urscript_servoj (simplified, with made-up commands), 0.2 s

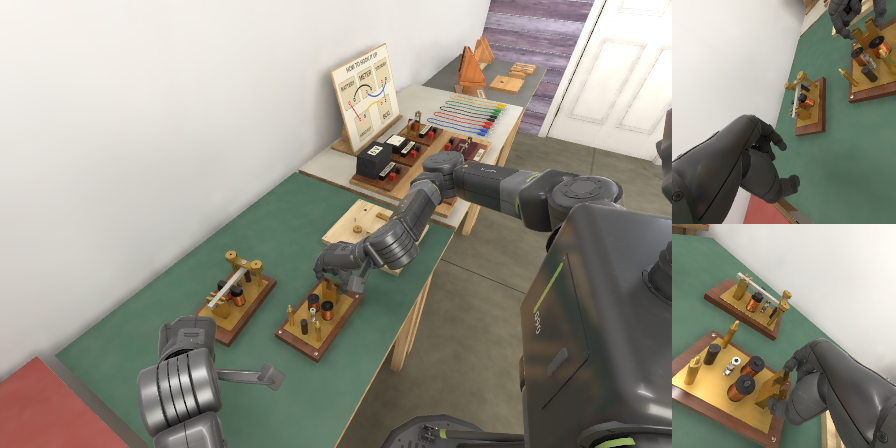R joints 65 44 -80 127 26 -96 90, 438 -156 76, 12 -2 -99, 97 -23 12, 22, tips 16 20 124, 16 70 125, 7 45 63, -10 43 56, -22 42 51. L joints 67 40 -56 96 70 -60 -21, 571 130 162, 33 2 -94, -45 88 -14, 25, tips 15 -19 124, 15 -74 125, 6 -44 75, -10 -40 66, -21 -39 60. Torso joints 317. Base. Camera 268 327 713, 23 -71 -66, -95 -32 0
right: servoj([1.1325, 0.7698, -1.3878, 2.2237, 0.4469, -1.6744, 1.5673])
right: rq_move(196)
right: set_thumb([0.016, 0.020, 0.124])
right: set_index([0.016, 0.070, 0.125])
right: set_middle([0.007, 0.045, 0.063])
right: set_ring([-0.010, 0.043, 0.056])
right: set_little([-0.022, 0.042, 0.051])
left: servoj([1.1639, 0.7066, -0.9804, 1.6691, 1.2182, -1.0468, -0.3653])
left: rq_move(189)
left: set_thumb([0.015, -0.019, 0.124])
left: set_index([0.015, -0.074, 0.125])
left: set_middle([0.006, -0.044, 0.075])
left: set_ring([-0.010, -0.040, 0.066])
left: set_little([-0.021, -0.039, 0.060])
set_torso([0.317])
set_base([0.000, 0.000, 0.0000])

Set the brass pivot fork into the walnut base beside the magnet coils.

right: servoj([1.1254, 0.7724, -1.3909, 2.2225, 0.4378, -1.6682, 1.5687])
right: rq_move(236)
right: set_thumb([0.017, 0.041, 0.119])
right: set_index([0.018, 0.051, 0.120])
right: set_middle([0.007, 0.044, 0.063])
left: set_middle([0.007, -0.043, 0.074])
